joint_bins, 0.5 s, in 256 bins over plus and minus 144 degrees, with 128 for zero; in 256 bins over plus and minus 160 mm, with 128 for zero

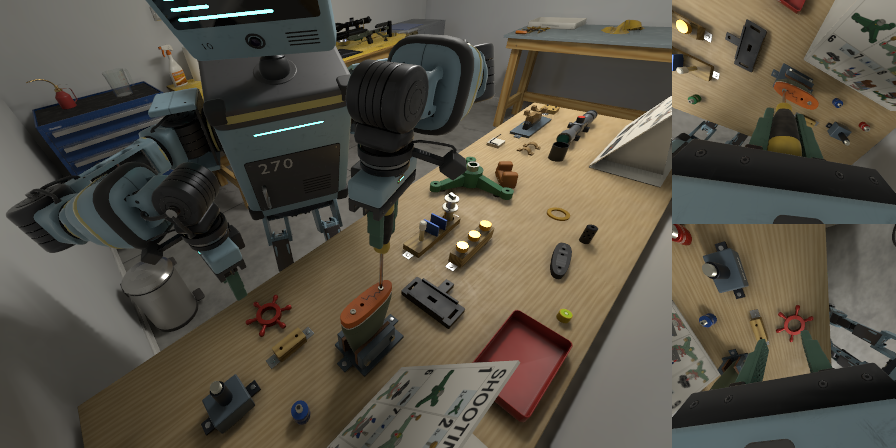R joints 109 43 -76 110 93 -103 133, 455 -190 181, -1 0 -100, -90 -43 1, 46. L joints 132 16 -92 73 -71 99 -84, 541 76 293, -1 -2 -100, 63 -78 1, 29. Torso joints 449. Base. Camera 867 -66 619, -75 16 -65, 28 95 -9

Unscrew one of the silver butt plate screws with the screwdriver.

127 128 128 128 128 128 128 108 130 128 124 128 131 125 182 1 130 128 128 128
